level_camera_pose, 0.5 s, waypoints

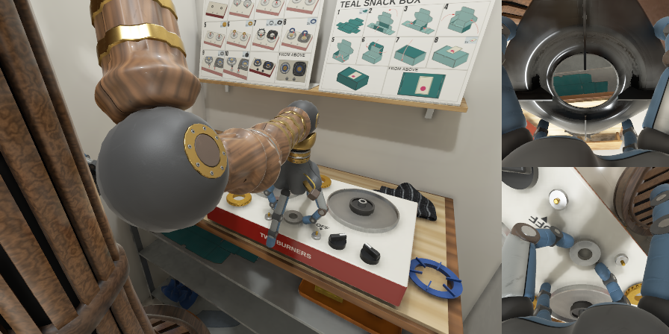R 114 455 565, 0 100 1, -83 0 56, 58, tips 0 -38 170, 125 0 172, 0 39 169, -124 0 173. L -562 418 665, 12 98 13, -99 12 -5, 195, tips 0 126 167, 127 0 167, 0 -127 167, -127 0 167. Base. Camera 1362, -1 47 88, 100 1 0
R528614391500600501417500556058t500500500i500500500m500500500r500500500 L360604416512598513401512495195t500500500i500500500m500500500r500500500 B500500500

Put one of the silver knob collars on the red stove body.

R528611391500600500417500556058i520500486m500499501r478500485 Lt494459511i433498513m501565513r563500512
